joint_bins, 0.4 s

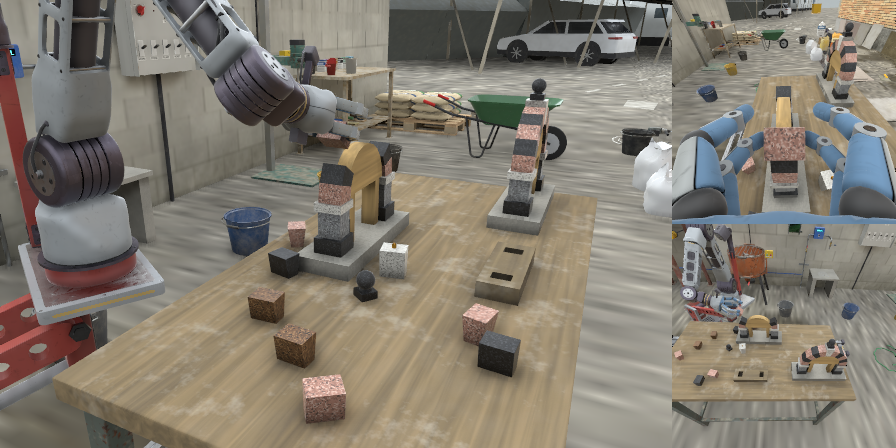R joints 66 13 122 72 81 -44, 680 -274 266, 82 47 -33, 50 -87 -1, 66, tips 18 -41 146, 18 41 146, -18 28 146, -18 -28 146. Torso joints 346. Base. Camera 174 -1028 423, 52 78 -35, 83 -56 0

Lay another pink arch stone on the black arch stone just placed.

120 135 135 141 124 114 133 128 128 128 128 128 128 128 128 128 128 128 128 128 128 128 128
